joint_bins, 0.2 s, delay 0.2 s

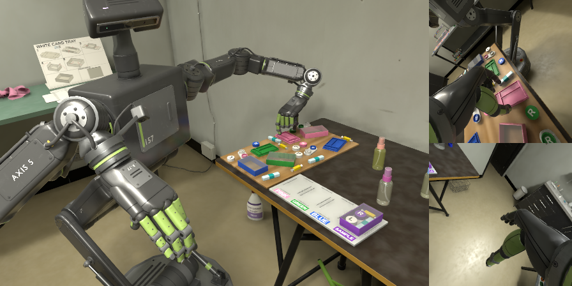R joints 47 75 -12 130 78 -98 43, 380 -327 249, 0 0 -100, 100 0 0, 96, tips 15 -12 123, 21 106 124, 4 106 125, -13 107 122, -28 104 102. L joints 57 90 -72 75 120 -103 -135, 264 548 50, 0 0 -100, 49 87 0, 39, tips 15 -10 125, 16 -84 125, 6 -44 74, -10 -40 66, -22 -39 60. Torso joints 299. Base. Camera 709 -628 620, -51 74 -44, 84 53 -8

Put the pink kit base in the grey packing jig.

128 128 128 128 128 128 128 255 128 128 128 128 128 128 128 128 128 128 128 128 128 128 128 126 126 126 126 128 132 125 103 128 128 128 128 128 128 128 128 128 128 128 128 128 128 128 128 128 128 128
